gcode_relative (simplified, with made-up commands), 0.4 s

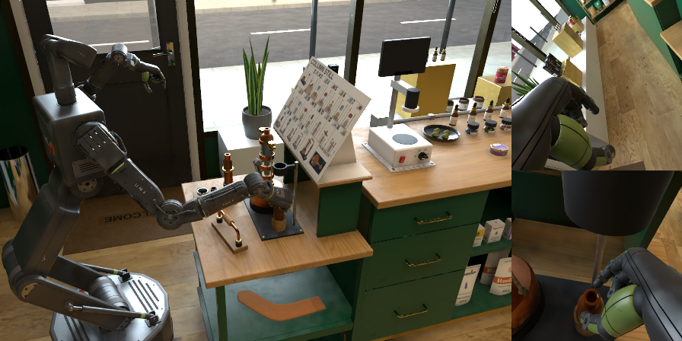R 594 -451 120, 24 43 -87, 87 -49 -1, 23, tips 15 21 124, 15 73 126, 7 44 69, -10 41 62, -22 40 56. L 470 304 383, 18 -3 -98, -97 17 -18, 31, tips 15 -15 124, 15 -78 125, 6 -43 74, -10 -40 66, -21 -39 59. Base. Camera -275 -1538 1074, 50 71 -50, 82 -58 -1

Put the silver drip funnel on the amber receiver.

T1 G91 G1 X-6.2 Y-8.9 Z15.4 A1.0 B-1.1 C1.0 S21.3
T1 M100 (index) 0.3 -1.1 0.0
T1 M100 (middle) 0.0 0.1 1.7
T1 M100 (ring) 0.1 0.1 1.0
T1 M100 (little) -0.8 0.5 1.0
